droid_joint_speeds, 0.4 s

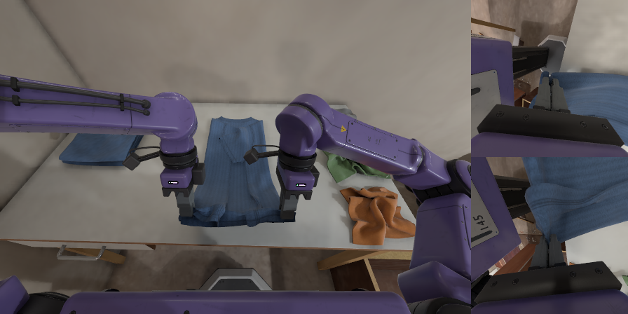R joints 82 44 114 127 69 140 -52, 279 -117 995, -42 1 -91, 91 -3 -42, 8. L joints 154 29 45 125 4 -91 -10, 285 111 996, -41 1 -91, 91 -2 -41, 7. Torso joints 678. Base. Head 0 52. Camera 126 0 1388, 62 0 -78, 0 -100 0

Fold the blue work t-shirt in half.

[0.36, -0.06, -0.02, -0.21, 0.26, 0.17, -0.10, 0.92, 0.11, 0.04, 0.11, -0.22, 0.41, -0.51, 0.22, 0.92, -0.002, 0.000, 0.000, 0.000, 0.00, 0.00]
